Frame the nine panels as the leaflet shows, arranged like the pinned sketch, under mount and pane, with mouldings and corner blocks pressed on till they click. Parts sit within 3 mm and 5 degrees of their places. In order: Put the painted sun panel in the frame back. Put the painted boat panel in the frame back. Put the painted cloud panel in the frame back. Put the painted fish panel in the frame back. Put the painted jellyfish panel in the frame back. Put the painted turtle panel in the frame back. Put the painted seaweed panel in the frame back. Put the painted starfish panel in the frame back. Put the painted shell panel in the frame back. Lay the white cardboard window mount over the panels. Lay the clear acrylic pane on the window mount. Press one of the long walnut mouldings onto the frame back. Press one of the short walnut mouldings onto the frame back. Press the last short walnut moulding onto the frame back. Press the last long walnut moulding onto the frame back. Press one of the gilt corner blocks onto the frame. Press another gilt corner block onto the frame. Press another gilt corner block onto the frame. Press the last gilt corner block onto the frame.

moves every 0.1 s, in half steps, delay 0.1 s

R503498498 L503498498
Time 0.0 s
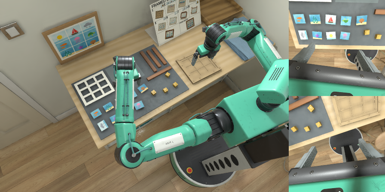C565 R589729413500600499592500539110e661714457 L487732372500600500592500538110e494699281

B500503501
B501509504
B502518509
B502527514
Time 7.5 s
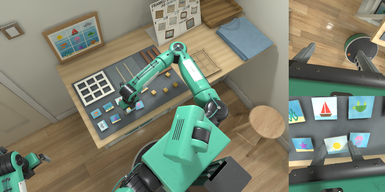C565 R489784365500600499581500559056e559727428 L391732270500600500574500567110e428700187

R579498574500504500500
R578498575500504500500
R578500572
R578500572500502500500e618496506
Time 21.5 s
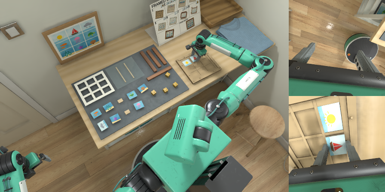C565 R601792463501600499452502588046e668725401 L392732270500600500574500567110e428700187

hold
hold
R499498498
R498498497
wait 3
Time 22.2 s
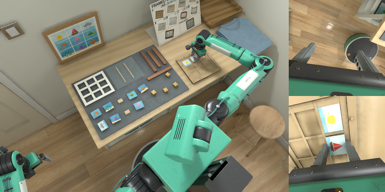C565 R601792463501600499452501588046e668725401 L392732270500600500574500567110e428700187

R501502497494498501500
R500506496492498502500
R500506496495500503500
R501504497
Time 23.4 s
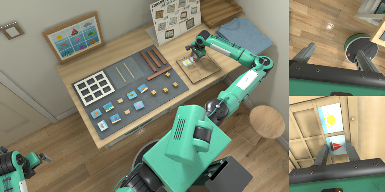C565 R601794463500600498451502587046e668725402 L392732270500600500574500567110e428700187

R502500499500500500500
hold
hold
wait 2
R501484497
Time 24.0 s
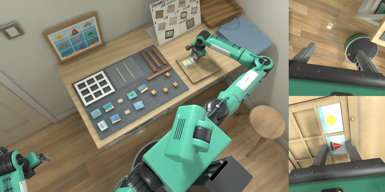C565 R601794463500600498451501587050e668725401 L392732270500600500574500567110e428700187

R497468495500500500503
R479452480
R458446462
R438462444
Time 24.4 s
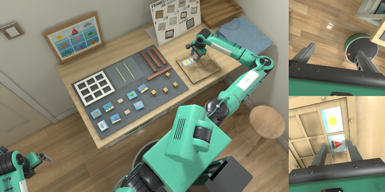C565 R599788461500600498451501587053e669724401 L392732270500600500574500567110e428700187

R424482436500498500503
R419494432
R421498431500498500500
R421498431e461500535 Le502498499
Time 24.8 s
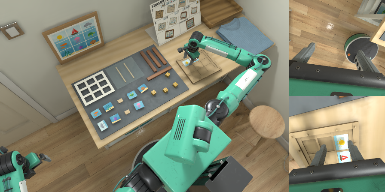C565 R583783448500600499450501587056e665725405 L392732270500600500574500567110e428700187

R420498429500498500505e454496540
R419496432
R421500431
R421500431498498501500
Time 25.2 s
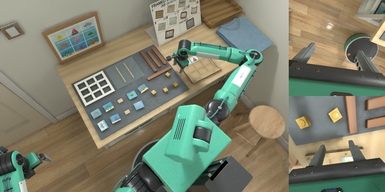C565 R565783433501600499449501586061e655725414 L392732270500600500574500567110e428699187

R421498431498498501504
R421498431e417498545
R421498431501498502500e411496542
R421498431e404498539
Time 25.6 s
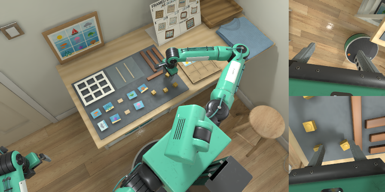C565 R546783418501600499449502586065e639725424 L392732270500600500574500567110e428699187

R421498431498498501503e397500534
R421498431498498501500
R421498431
R421498431501498502500
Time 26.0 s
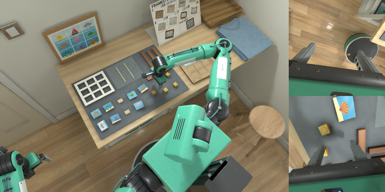C565 R528783403501600499447501585068e616725432 L392732270500600500574500567110e428699187

R421498431e384500509
R421498431e381498500
R422498433e384498493
R422498433499498503500
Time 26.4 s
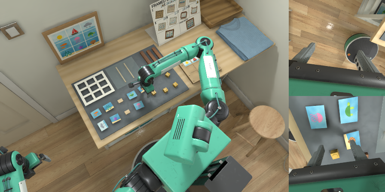C565 R510783388501600500447501585068e590725434 L392732270500600500574500567110e428700187

R421498431
R423498430500498500500
R424500432500498500500
R422498433e398498459
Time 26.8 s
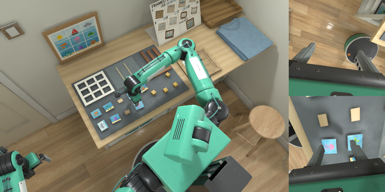C565 R491783372501600500446501584068e564726429 L392732270500600500574500567110e428700187

R422498433499498503500e401494452
R424498432
R424498432
R422498433501498502500
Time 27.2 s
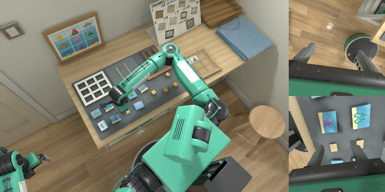C565 R473783357501600500445501583068e542725419 L392732270500600500574500567110e428700187

R422498433
R426504435498498501500
R434510442
R457516463e459508455
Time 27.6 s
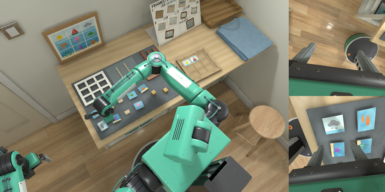C565 R455783342501600500444501583068e524727405 L392732270500600500574500567110e428699187

R480520482e482506478
R495512496
hold
R503500501501500502500
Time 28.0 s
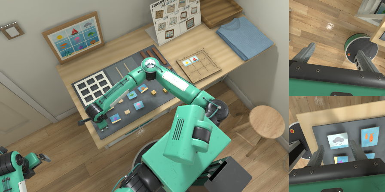C565 R448787337501600499444501583068e518728399 L392732270500600500574500567110e428699187

hold
hold
R499510503
R499522505
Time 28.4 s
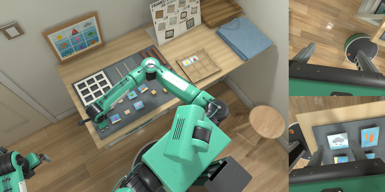C565 R448787337500600500444500583068e518728399 L392732270500600500574500567110e428699187

R500526504
R503524501500502500500
R503514501
hold
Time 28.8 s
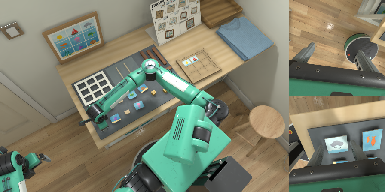C565 R448793338500600500444500583068e518731399 L392732270500600500574500567110e428699187

hold
R502496499499500503486
hold
R503498501500500500500
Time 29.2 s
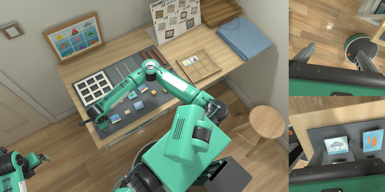C565 R448793338499600500444500583056e518732399 L392732270500600500574500567110e428699187

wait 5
R504498500
hold
hold
R503498501
hold
R503496501
R503484501
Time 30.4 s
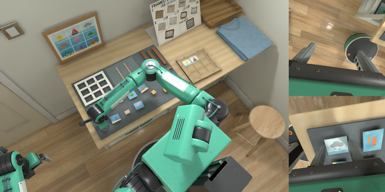C565 R448793338500600500444500583056e518732399 L392732270500600500574500567110e428699187

R507468503
R527456518500506500500
R551452537500514500500
R567466553500520500500e556480557
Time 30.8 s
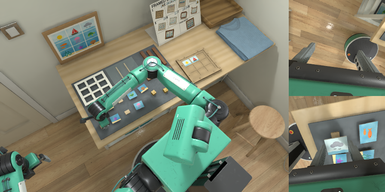C565 R452786341500600500447500585056e520729401 L391733270500600500574500567110e428699187

R578484563500522500500e569486564
R581496565500522500500
R583500564500522500500
R583500564499524498500
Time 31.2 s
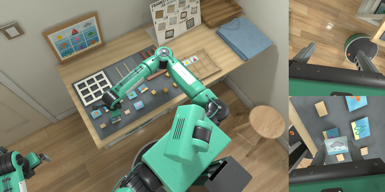C565 R468783354498600500462500592056e536726415 L392732270500600500574500567110e428699187

R584500566501524497500
R584500566501522497500e593498546
R581500565500522500500e596496540
R581500565500524500500e601500535
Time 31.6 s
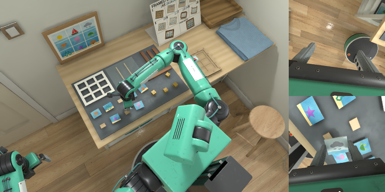C565 R487783369499600500479500598056e556726427 L392732270500600500574500567110e428699187

R584502566500524500500e606500529
R584500566501522497500e608500524
R581498565501522497500e605498516
R581500565500524500500e610496508
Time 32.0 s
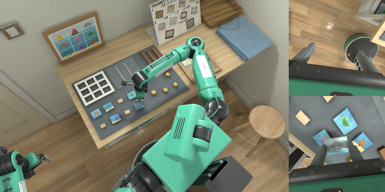C565 R505783383499600500497500600056e580726433 L392732270500600500574500567110e427699187

R581498565500524500500
R581498565500522500500
R581500565502522499500
R583500564502522499500
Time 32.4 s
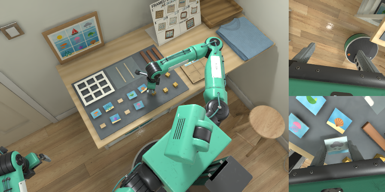C565 R523783398499600500515500599056e606725433 L392732270500600500574500567110e428700187

R583500564500522500500
R581500565499524498500
R581498565499524498500
R581498565502522499500e587490462
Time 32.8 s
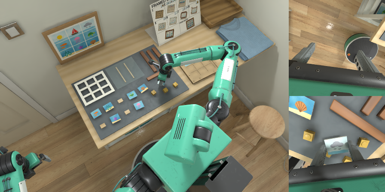C565 R541783412499600500532500595056e631726427 L392732270500600500574500567110e428700187

R580498564502522499500
R580498564500524500500
R581500565500524500500
R581500565502522499500
